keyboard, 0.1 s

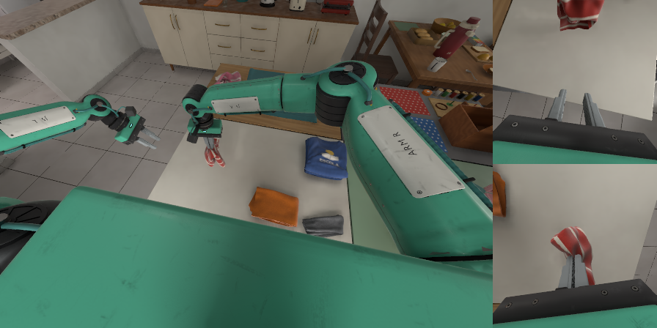R -143 522 412, -1 100 0, -100 -1 4, 2. L -378 533 435, 51 86 3, -17 13 -98, 30. Base. Head 12 58. Camera 1502, 0 85 53, 100 0 0

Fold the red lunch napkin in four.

R> a3 f1 s2 x2
